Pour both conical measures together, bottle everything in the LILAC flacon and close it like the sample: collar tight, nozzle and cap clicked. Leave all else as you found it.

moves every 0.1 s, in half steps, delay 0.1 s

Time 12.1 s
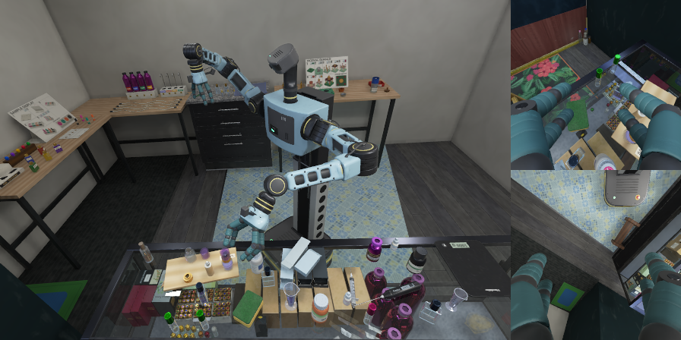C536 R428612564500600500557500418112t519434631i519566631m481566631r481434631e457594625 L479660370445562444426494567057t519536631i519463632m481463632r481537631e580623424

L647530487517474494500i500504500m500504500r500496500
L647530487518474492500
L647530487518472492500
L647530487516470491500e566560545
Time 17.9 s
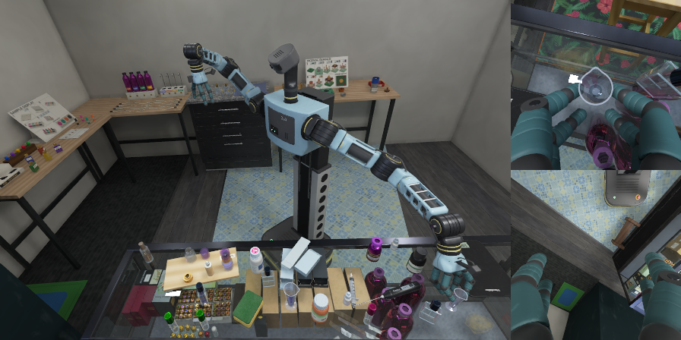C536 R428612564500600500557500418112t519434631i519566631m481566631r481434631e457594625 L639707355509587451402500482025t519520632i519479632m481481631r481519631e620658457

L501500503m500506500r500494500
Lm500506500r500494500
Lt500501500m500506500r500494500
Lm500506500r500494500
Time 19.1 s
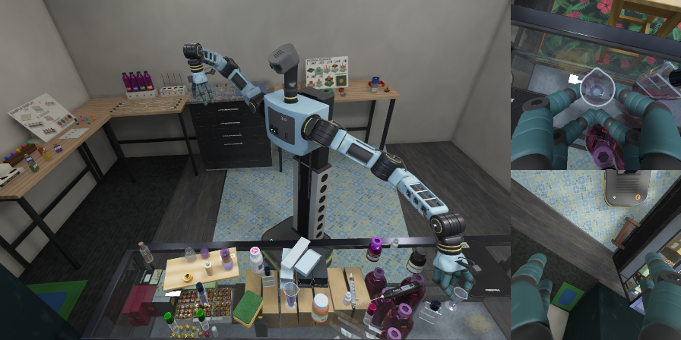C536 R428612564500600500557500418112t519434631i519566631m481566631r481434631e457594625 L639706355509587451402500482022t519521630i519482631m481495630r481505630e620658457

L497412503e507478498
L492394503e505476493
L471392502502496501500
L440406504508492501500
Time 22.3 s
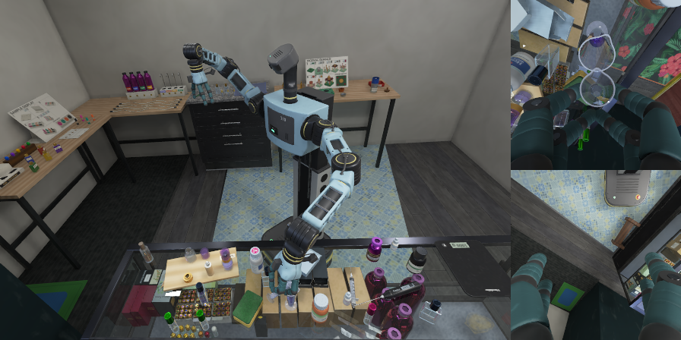C536 R428612564500600500557500418112t519434631i519566631m481566631r481434631e457594625 L503687355468594490531501405022t519520630i519482631m481495630r481505630e567631422

L501502503
hold
hold
L501498503497500503500
L501498503496500509500
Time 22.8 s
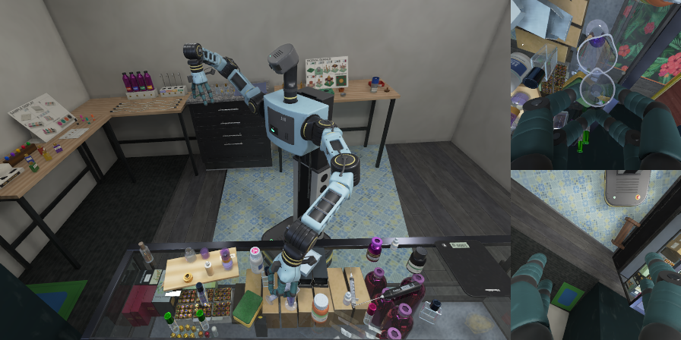C536 R428612564500600500557500418112t519434631i519566631m481566631r481434631e457594625 L503689355467594490531501405022t519520630i519482631m481495630r481505630e567632422

L499500502494500515500
L497504501493500519500
L495508502492500520500
L495508502491500522500
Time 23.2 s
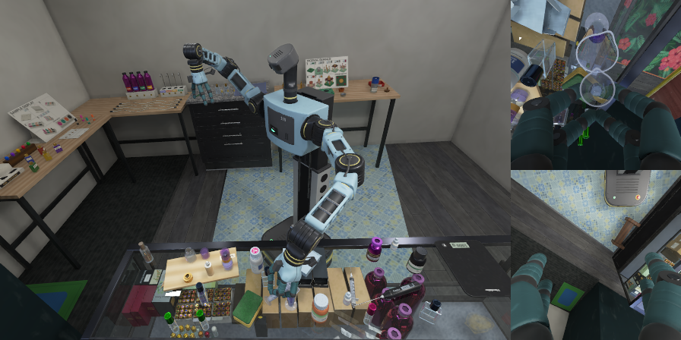C536 R428612564500600500557500418112t519434631i519566631m481566631r481434631e457594625 L502689354461591487531500405022t519520630i519482631m481495630r481505630e571633422

L499506502491500522500
L503504503491500522500
L505500504492500520500
L507496505493500519500
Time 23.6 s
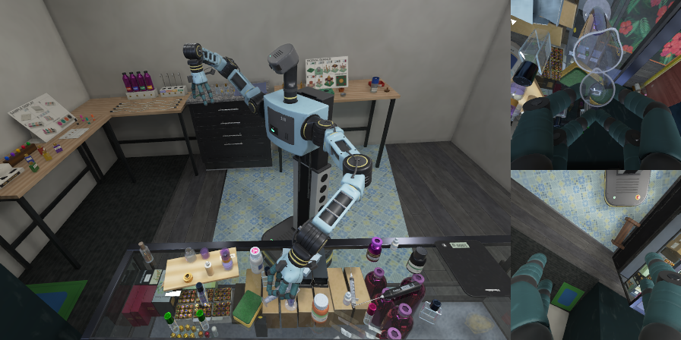C536 R428612564500600500557500418112t519434631i519566631m481566631r481434631e457594625 L502690354449584482531499405022t519520630i519482631m481495630r481505630e578634423

L505494504493500517500
L505494504494500515500
L505496504496500516500
L507496505497500514500
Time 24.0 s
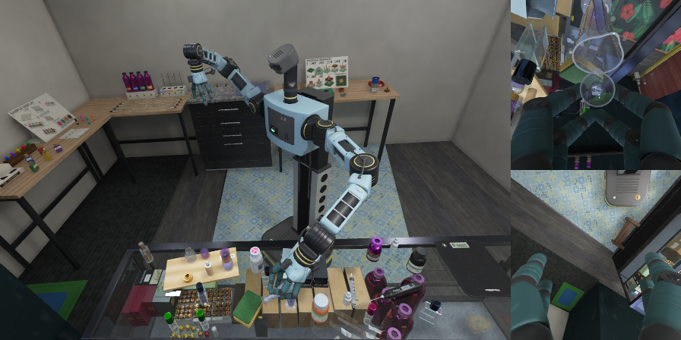C536 R428612564500600500557500418112t519434631i519566631m481566631r481434631e457594625 L502690354441578479532498405022t519520630i519482631m481495630r481505630e583635424

L507496505495502513500
L505496504495502513500
L505496504495500513500
L505494504497500514500
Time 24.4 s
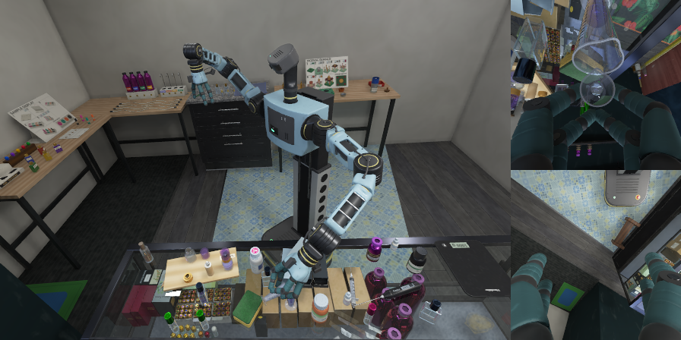C536 R428612564500600500557500418112t519434631i519566631m481566631r481434631e457594625 L503689355434572477531498405022t519520630i519482631m481495630r481505630e587636426

L505494504497500514500
L505494504496500516500
L507496505494500515500
L507496505495500513500
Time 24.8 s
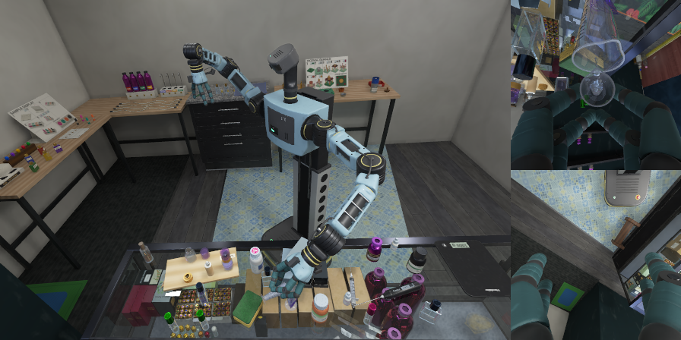C536 R428612564500600500557500418112t519434631i519566631m481566631r481434631e457594625 L503688355428565476531499405022t519520630i519482631m481495630r481505630e590637427

L507496505495500513500
L505496504495500513500
L505494504494500515500
L505496504496500516500
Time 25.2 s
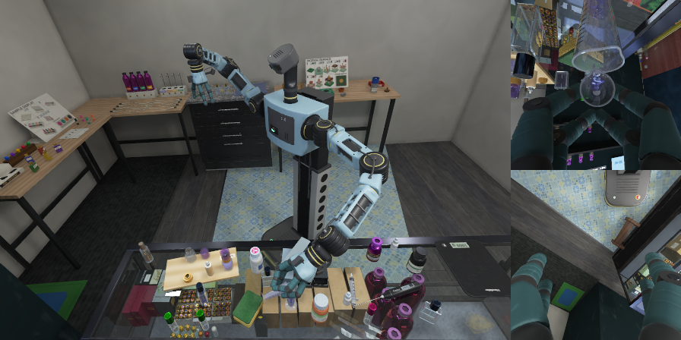C536 R428612564500600500557500418112t519434631i519566631m481566631r481434631e457594625 L504688355423558473532498405022t519520630i519482631m481495630r481505630e593637428

L507494503496500516500
L507496503495500513500
L507496505495502513500
L507496505495500513500
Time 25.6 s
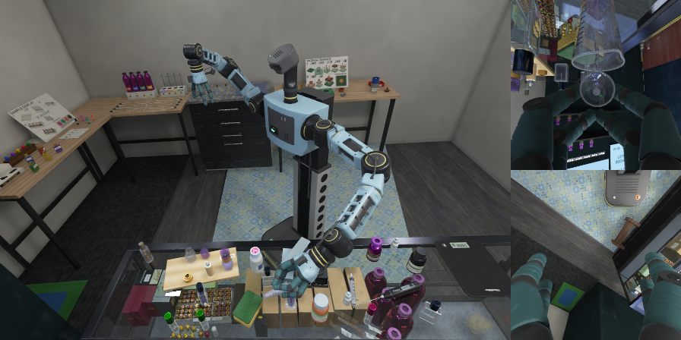C536 R428612564500600500557500418112t519434631i519566631m481566631r481434631e457594625 L505687355418550472532499405022t519520630i519482631m481495630r481505630e595637429

L507496505496500516500
L507496505494500515500
L505496504494500515500
L505496504495500513500
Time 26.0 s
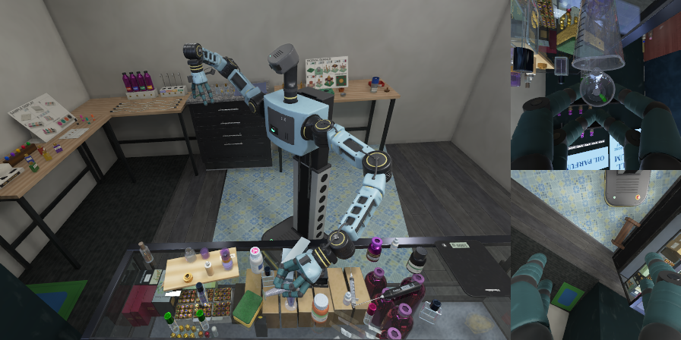C536 R428612564500600500557500418112t519434631i519566631m481566631r481434631e457594625 L506687356414542471532499405022t519520630i519482631m481495630r481505630e596637430

L505496504497500514500
L507498505496500511500
L506498502496500509500
hold
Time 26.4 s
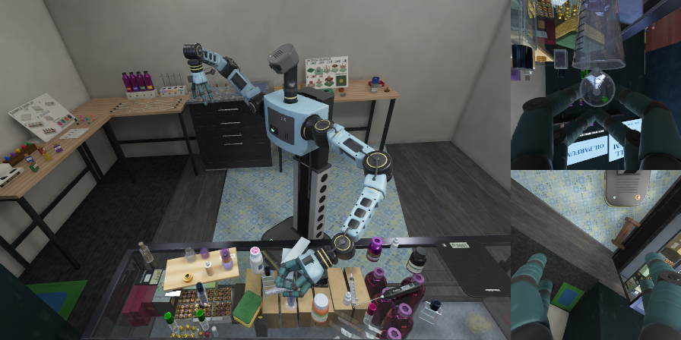C536 R428612564500600500557500418112t519434631i519566631m481566631r481434631e457594625 L506686356411535470532499405022t519520630i519482631m481495630r481505630e597638430

hold
hold
hold
hold
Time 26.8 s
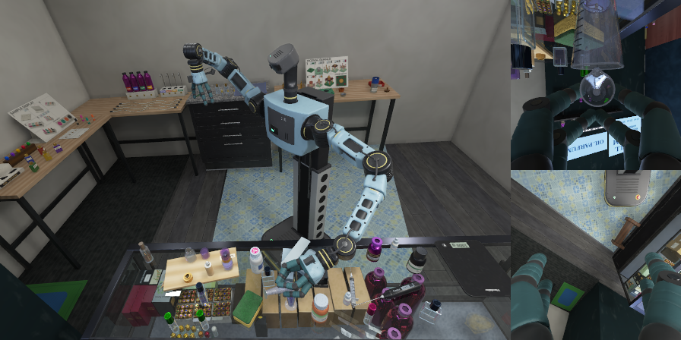C536 R428612564500600500557500418112t519434631i519566631m481566631r481434631e457594625 L507686356410532469532499405022t519520630i519482631m481495630r481505630e597638430

hold
hold
hold
hold
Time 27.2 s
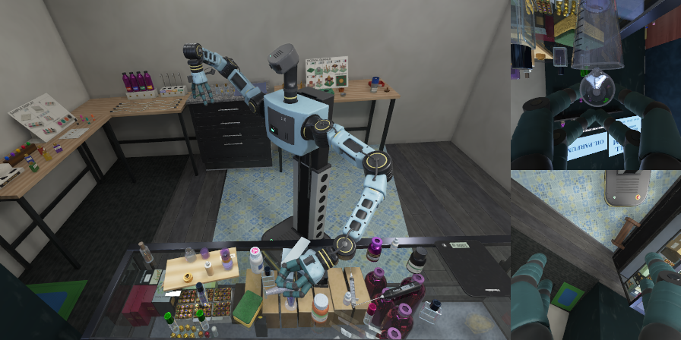C536 R428612564500600500557500418112t519434631i519566631m481566631r481434631e457594625 L507686356410532469532499405022t519520630i519482631m481495630r481505630e597638430

hold
L503482503
L507464503501502498500
L525446501502504494500
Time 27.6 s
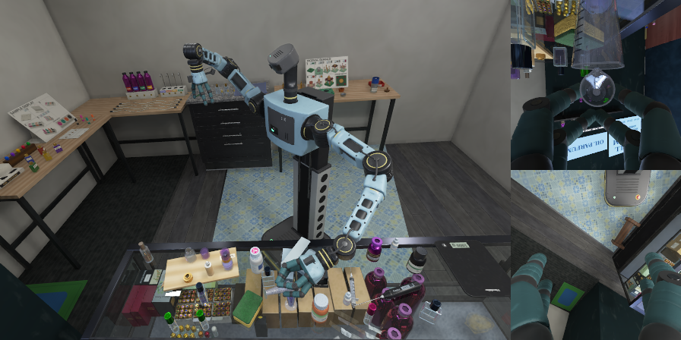C536 R428612564500600500557500418112t519434631i519566631m481566631r481434631e457594625 L507686356410532469532499405022t519520630i519482631m481495630r481505630e597638430

L545436500505508487500
L570436497508516473500
L588444496510522459500
L599458494510526446500
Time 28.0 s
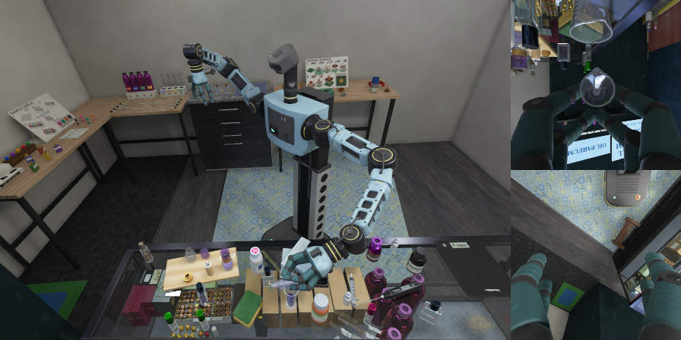C536 R428612564500600500557500418112t519434631i519566631m481566631r481434631e457594625 L513676356412540475527499404022t519520630i519482631m481495630r481505630e602635433

L602470493510530437500
L599478494509532433500
L593484498507536432500
L588488500503538432500
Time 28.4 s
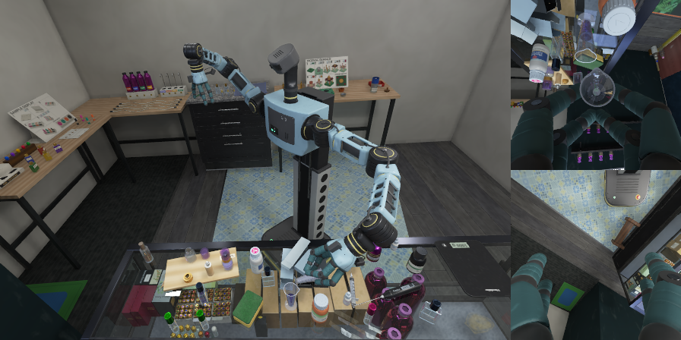C536 R428612564500600500557500418112t519434631i519566631m481566631r481434631e457594625 L531670355428569492509497400022t519520630i519482631m481495630r481505630e598634431

L585490503498542435500
L586494506493544437500
L589496509490548438500
L597498510486552443500
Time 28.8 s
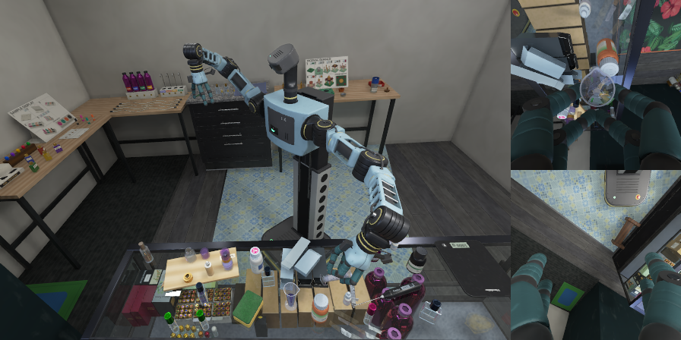C536 R428612564500600500557500418112t519434631i519566631m481566631r481434631e457594625 L547669354460591504484498401022t519520630i519482631m481495630r481505630e587633425

L606498509484556448500
L617502509481560456500
L626504509480566464500
L634506510479568470500
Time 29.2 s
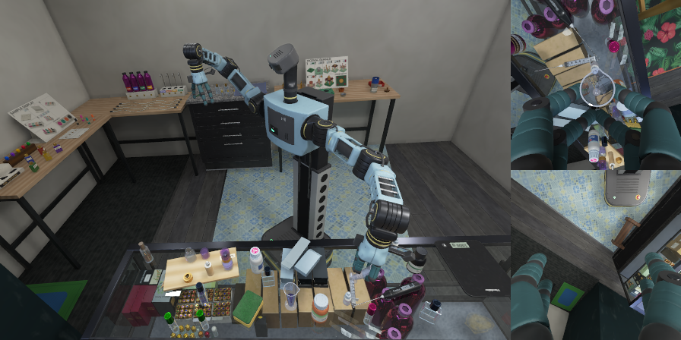C536 R428612564500600500557500418112t519434631i519566631m481566631r481434631e457594625 L567669355492600502453498412022t519520630i519482631m481495630r481505630e590632426

L638508509480568475500
Re497500497 L641510508477564476500e589512559
L640514506472562478500e589516569
L640520506469556479500e588518577
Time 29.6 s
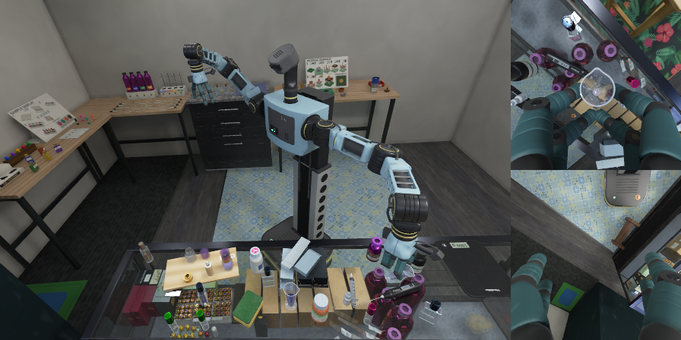C536 R428612564500600500557500418112t519434631i519566631m481566631r481434631e457594625 L591671356507599489421499438022t519520630i519482631m481495630r481505630e605632435

L640524506466552482500e579518583
L639528503467546485500e566520578
L637534502469540490500
L631548500473530492500
